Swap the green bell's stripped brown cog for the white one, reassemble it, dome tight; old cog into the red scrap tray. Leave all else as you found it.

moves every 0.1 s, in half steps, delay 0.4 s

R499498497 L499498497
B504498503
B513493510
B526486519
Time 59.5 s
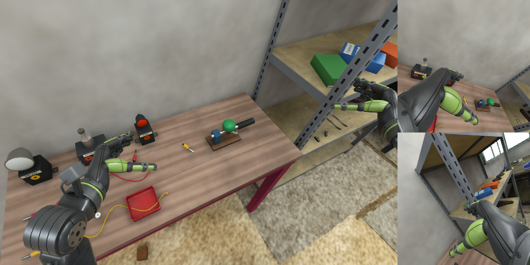C552 R603586356443533575574481565096t515488623i521606624m504606625r487607622l472604602e660632283 L465603317571543555562498422096t515512623i521394624m504394625r487393622l472396602e446649235

B539480527
B548475534
R502504512 B553473537
B554473538
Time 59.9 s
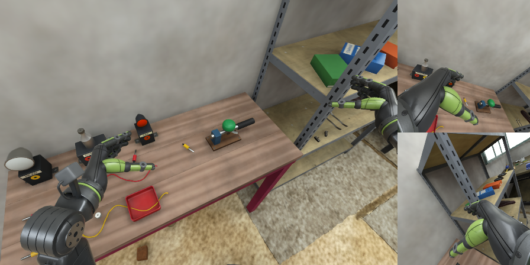C552 R600585361441533574572480567096t515488623i521606624m504606625r487607622l472604602e659632292 L462602319570543558564498424096t515512623i521394624m504394625r487393622l472396602e446649238

B550475536
B542478531
B532483523
B520490514
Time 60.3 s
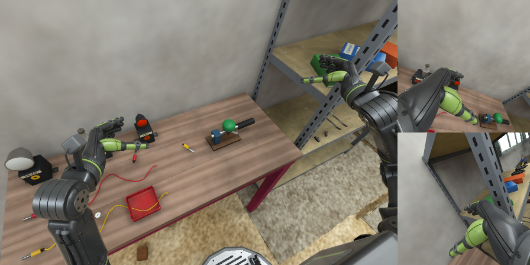C552 R587587392433533567564481574096t515488623i521606624m504606625r487607622l472604602e653632327 L454603335563543564572497431096t515512623i521394624m504394625r487393622l472396602e447649250

hold
hold
hold
hold
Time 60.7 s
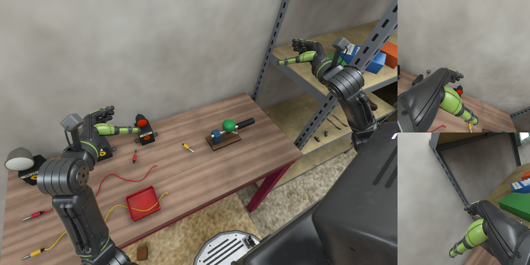C552 R575587411428533561559481579096t515488623i521606624m504606625r487607622l472604602e646631350 L447603344558543569577497436096t515512623i521394624m504394625r487393622l472396602e446649258

hold
hold
hold
hold
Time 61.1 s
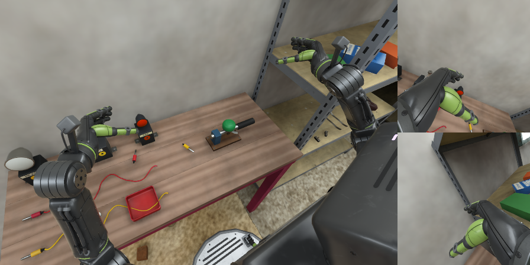C552 R575585408428533562559480579096t515488623i521606624m504606625r487607622l472604602e646631350 L447602342558543569577498436096t515512623i521394624m504394625r487393622l472396602e446649258

hold
hold
hold
Rr500497501
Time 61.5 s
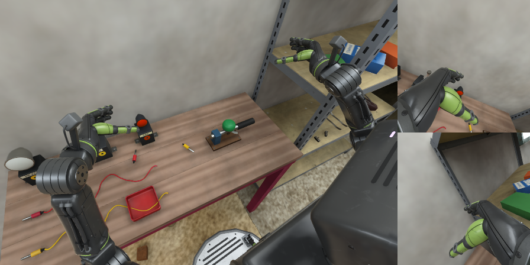C552 R575586410428533561559481579096t515488623i521606624m504606625r487607622l472604602e646632350 L447602343558543569577498436096t515512623i521394624m504394625r487393622l472396602e446649259

Ri501500500m501500500r500476499l501488505
Ri502500500m502500500r501442481l505457504
Rr502440455l507437481
Ri502500500r502461450l505449456
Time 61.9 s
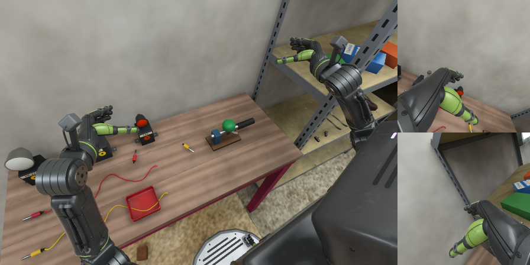C552 R575586410428533562559481579096t515488623i521606624m504606625r487607622l472604602e646632350 L447603343558543569577498436096t515512623i521394624m504394625r487393622l472396602e446649258

Rl503477458
Rr501499488
Rl500502493
Rr501500498l500501496
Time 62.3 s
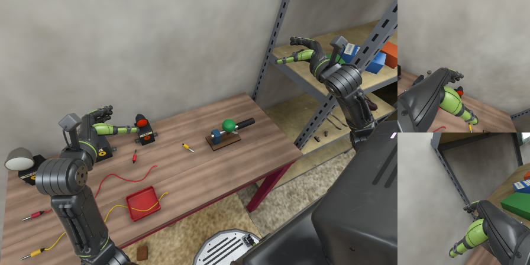C552 R575586410428533562559481579096t515488623i523605624m506606625r489541582l478541586e646632350 L447602343558543569577498436096t515512623i521394624m504394625r487393622l472396602e446649258

Rr500500498l500501497 Li499500500m500510500r500504501
Rr500501496l501500498 Li497500500m500534493r500524499l501512505
Li495500500m501555471r501558481l505543504
Rr500500498l500500499 Li495500500m502549457r502560455l507563481
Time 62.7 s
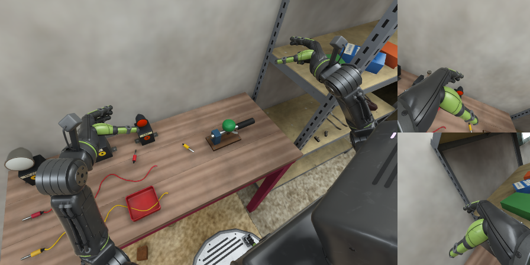C552 R575586410428533562559481579096t515488623i524605624m506606625r490540570l478539563e646632350 L447602343558543569577498436096t515512623i521394624m504394625r487393622l472396602e446649258

Lm502527461r502539451l505551456
Lm501508479r502512467l503523458
Lm500502493r501501488
Lm500501495l500498493
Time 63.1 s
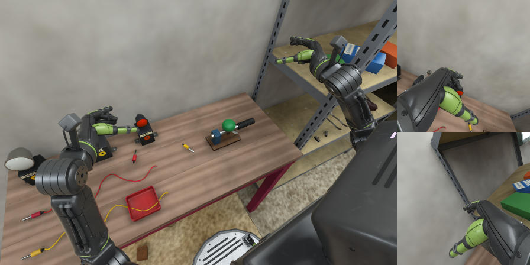C552 R575586410428533562559481579096t515488623i524605624m506606625r490541566l479539560e646632350 L447602343558543569577498436079t515512623i517395624m505440608r487437614l475424609e446649258

Lr500500498l500499496
R497500497501500498500t500509501i500492501m500491500 L503500499501500503500t500491502i500515502r500499496l500499496
R489508496502498494500t500512501m500488500 L507506503505502510500t500488501i500517498
R474520494503498488500t500508501i500493501 L515518506506504524500t500488501i500515496
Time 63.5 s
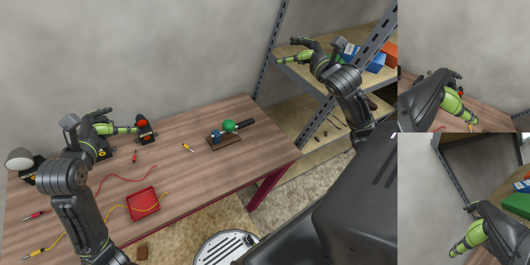C552 R575586410428533562559481579096t515488623i524605624m506606625r490540566l478539560e646632350 L447602343558543569577498436072t515512623i515395624m506456578r490461571l479462564e446649258

R456538491502496477500t500504500i500495500 L525534512508508540500t500490498i500512485r500500499
R439552487504492469500t500508501i500495501m500497500 L534548518513512555500t500490493i501511485
R426566481505490461500t500502500i500499500m500499500 L541558521515518566500t500488485i501510489
R422572475506488457500i500500499 L546562520514520574500t500489484i501510495
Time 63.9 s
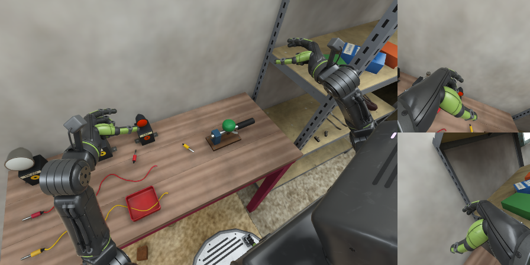C552 R573588409429535561558478579085t515497624i524598625m506597625r490540566l478539560e646632350 L448604344557545569576503436054t515503625i515410624m506457575r490460567l479461560e446649258

R422576469504486457500i500500499 L547566523511522575500t501489488i501508499
R427576461504486457500e457516515 L547568523509524576500t501489495
R432576454504484458500t500499500e459516512 L545568522505526575500t500496499i501504499m500500499r500500499
R434578448501482460500e458520509 L545568522502528576500t500501500i500501500r500500499
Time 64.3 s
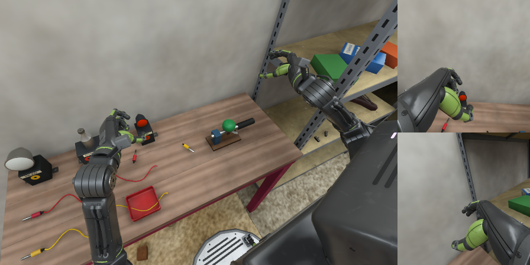C552 R558603406438552558543461581077t515501625i524594626m506594625r490540566l478539560e638635354 L456617349538562569556544430031t516486612i516425608m506457575r490460566l479461559e451657250

R440580444499482459500e457522507 L543570521498530575500t500499500r499500500
R449578443498482461500e460522504 L539568520496528571500r500500501
R459570447498484467500e468520500 L533562515492526564500t501496499
R470556456500486474500 L526552510492522553500t501492497i501508497m500500499r500500499l500500499
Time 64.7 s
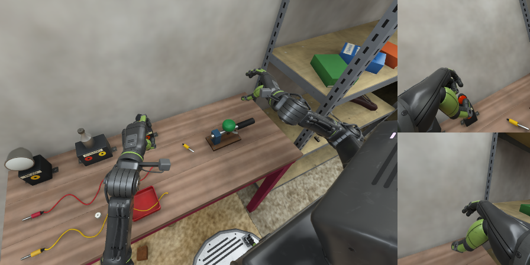C552 R545619398449566554523450583078t515500624i524594625m506594625r490540566l478539560e631637356 L464630353515573567516565426019t516478607i517432607m506457574r490460566l479461559e452659245

R482538469498490482500 L517536507494514536500t500498500i500499500m500500501r500500499l501500500
R490524481498494488500 L510520502496508520500i500498501m500500501
R497510492 L504506500r500500501
L501500498499502502500
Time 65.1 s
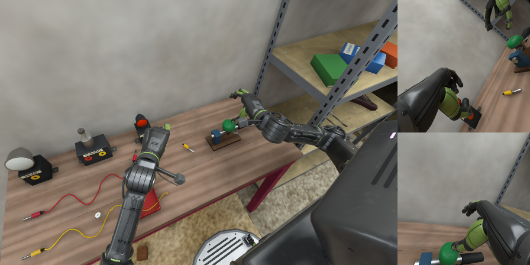C552 R534637386463580548496447585079t515500624i524594625m506594625r490540566l478539560e622643357 L472646358488577563465556425016t517475606i517433607m506457574r490460566l478461559e447654245

hold
hold
hold
hold
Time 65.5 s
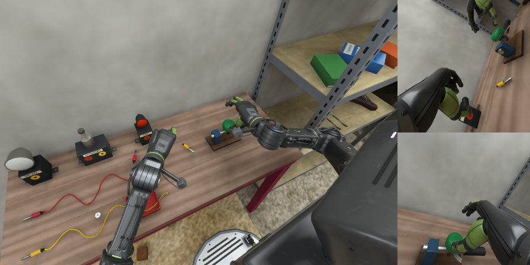C552 R533640384466582546491448585079t515500624i524594625m506594625r490540566l478539560e620644356 L473649358483576562457551425016t517475607i517431608m506457574r490460566l479461559e447654245

R503496497 L501496498
hold
L503496497
hold
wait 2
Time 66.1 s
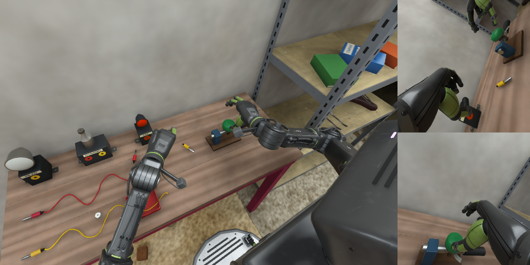C552 R533640384466582546492448585079t515500624i524594625m506594625r490540566l478539560e621644356 L473649358483577562457551425016t517475607i517431608m506457575r490460566l479461559e447654245

Re505476515
Re511450526
R501496498e512438529
Re511434528
Re508438524
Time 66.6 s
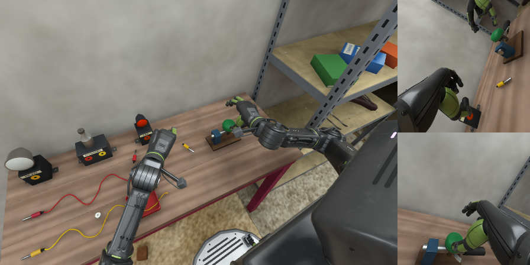C552 R533640383466582546492448585079t515500624i524594625m506594625r490540566l478539560e621644356 L473649358483577562457551425016t517475607i517431608m506457575r490460566l479461559e447654245

Re506440522
Re503440519
Re502436518
Re499440514
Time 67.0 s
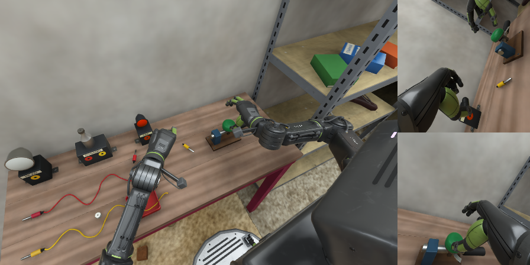C552 R533640383466582547492448585079t515500624i524594625m506594625r490540566l478539560e623632362 L473649358483577562457551425016t517475607i517431608m506457575r490460566l479461559e447654245

Re497442512
Re496444509
Re494442509
R501498498e488438508
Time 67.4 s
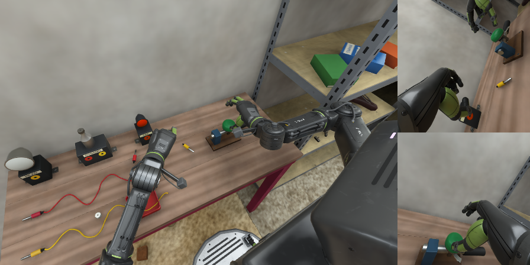C552 R533640383466582546492448585079t515500624i524594625m506594625r490540566l478539560e624619366 L473649358483577562457551425016t517475607i517431608m506457575r490460566l479461559e447654245

Re485434505
Re482438502
Re483438500
R503500499497504501500t500501500e481452499
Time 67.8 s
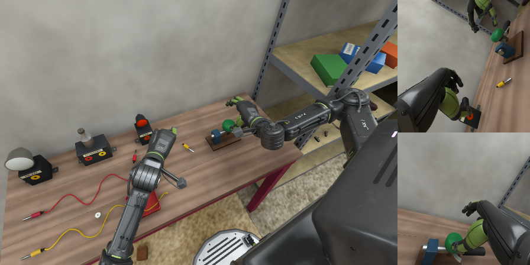C552 R533640383466582546491448585079t515500624i524594625m506594625r490540566l478539560e623607368 L473649358483576562457551426016t517475607i517431608m506457575r490460566l479461559e447653245

R502498501493510502500
R500504500483522504500
R499508502475538509500e454494508
R499510504468552511500e441494509
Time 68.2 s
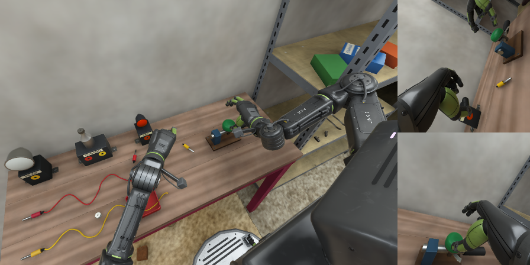C552 R533640383466582546492448585079t515500624i524594625m506594625r490540566l478539560e618591369 L473649358483577562457551425016t517475607i517431608m506457575r490460566l479461559e447654245

R498512506461562511500e437508507
R499514504460568510500e441516507
R500516504460572508500e437498501 L501498498
R500516504464574505500e436464494
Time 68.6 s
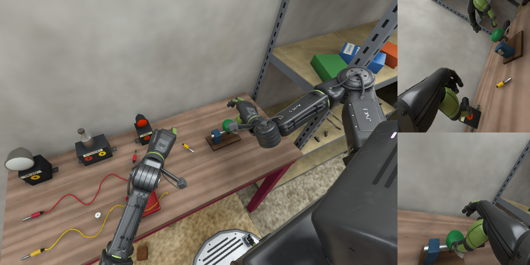C552 R533642384470586541513461591078t515501624i524594625m506594625r490540566l478539560e610590370 L473649358483577562457551425016t517475607i517431608m506457575r490460566l479461559e447654245

R500516504467574502500e432452488
R501514503468576498500e431452484
R501516503469578496500e431458479
R500514504472572493500e432468477
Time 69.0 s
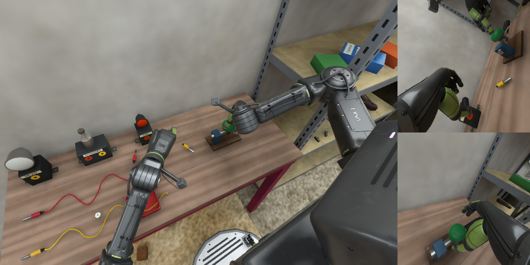C552 R533646385481595526560490579078t515501624i524594625m506594625r490540566l478539560e597588370 L473649358483577562457551425016t517475607i517431608m506457575r490460566l479461559e447654245

R500512504477564493500e437482479
R499508502483552493500e453502488
R500506500489534496500e472514495
R503504499494518498500
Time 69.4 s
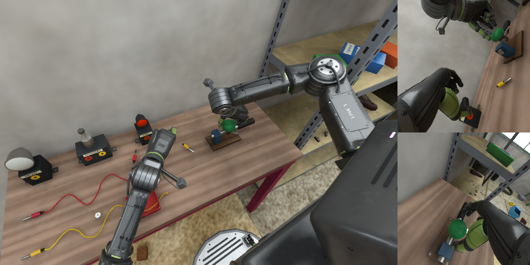C552 R534649385492599513591502542078t515501624i524594625m506594625r490540566l478539560e586581368 L473649358483577562457551425016t517475607i517431608m506457575r490460566l479461559e447654245

R505502498498508499500
hold
hold
hold
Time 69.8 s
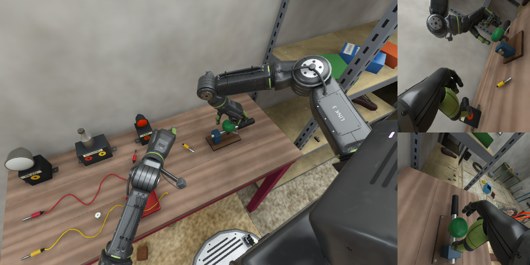C552 R533652386500600501600500505078t515501624i524594625m506594625r490540566l478539560e576580365 L473649358483577562457551425016t517475607i517431608m506457575r490460566l479461559e447654245

R503510499t500512500i500487500m500488500
R503518499500498500500
R503514499t500511500i500487500m501488500
R501504498500498500500t500510500i500488500m501488500
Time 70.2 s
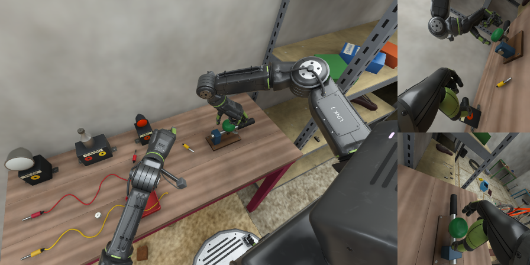C552 R534652386500600501600500501078t515501624i524594625m506594625r490540566l478539560e576581365 L473649358483577562457551425016t517475607i517431608m506457575r490460566l479461559e447654245

Rt500510500i500488500m500488500
R503498499500498500500t500503500i500498500m500498500
Rt501517497i499493498m499494497r500501498l500500498
R501498498500496500500t502530493i498487497m499489495r500500497l501500497
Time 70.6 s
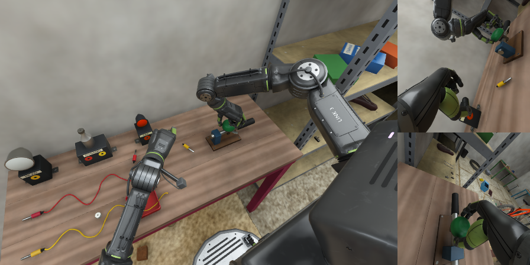C552 R534655386500600500600500502051t515513625i524579625m507579626r490540566l478539560e575582365 L473649358483577562457551425016t517475607i517431608m506457575r490460566l479461559e447654245

R501498498500490500500t502534491i498484497m500486495r500500497
R503498499500478500500t503535490i498480496m500482495r500500497l501501497
R503498499500460500500t502534491r500500497
R502498501500440500500t500534491r500500497l500500498
